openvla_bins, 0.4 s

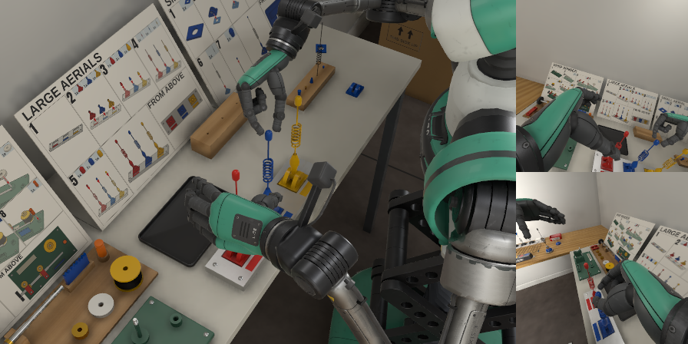R 16 -83 1140, 18 98 13, -95 20 -24, 7, tips 16 30 125, 16 61 126, 7 44 66, -10 42 59, -22 41 53. L -31 29 913, -4 -25 97, 98 15 8, 96, tips 15 12 123, 21 -106 124, 4 -106 125, -13 -107 122, -28 -104 102. Base. Camera 1081, 0 -65 -76

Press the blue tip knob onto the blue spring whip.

129 126 124 128 128 128 15 128 130 128 128 126 128 128 127 132 128 127 132 128 127 131 128 128 128 128 128 128 255 128 128 128 128 128 128 128 128 128 128 128 128 128 128 128 128 128 128
